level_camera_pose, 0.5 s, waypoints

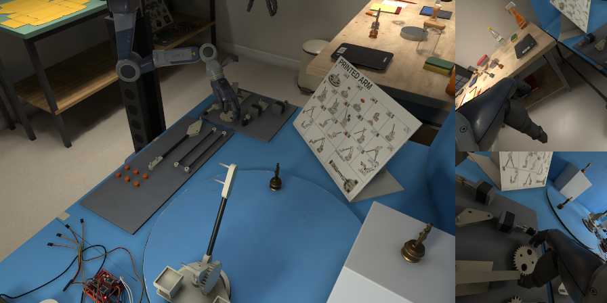R 0 787 1165, 0 100 -1, 55 -1 -84, 76, tips 15 1 125, 24 92 125, 6 92 126, -10 40 66, -21 39 59. L 146 564 1652, 0 100 0, -88 0 48, 96, tips 15 12 123, 21 -106 124, 4 -106 125, -13 -107 122, -28 -104 102. Base. Camera 816, 0 65 76, 100 1 0
R500697541500600499555499416076t500500500i500500500m500500500r500500500l500500500 L536641663500600500412500548096t500500500i500500500m500500500r500500500l500500500 B500500500

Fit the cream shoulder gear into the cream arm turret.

R500700541501600499555499416077
